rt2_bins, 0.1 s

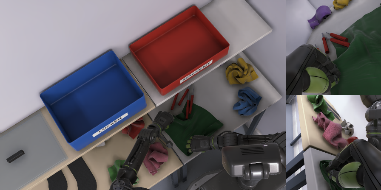R 310 19 16, 31 25 -92, 44 82 37, 0, tips 14 47 123, 21 53 126, 4 49 125, -13 47 121, -27 49 109. L 483 26 14, 9 -22 -97, -37 90 -24, 0, tips 15 -46 123, 21 -55 125, 4 -47 125, -13 -47 122, -27 -49 109. Base. Camera -57 321 1932, 36 -13 -92, -55 -83 -10

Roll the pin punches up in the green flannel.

0 128 128 128 128 128 128 255 128 128 128 128 128 128 128 128 128 128 128 128 128 128 128 132 126 128 128 128 128 255 128 128 128 128 128 128 128 128 128 128 128 128 128 128 128 128 128 128
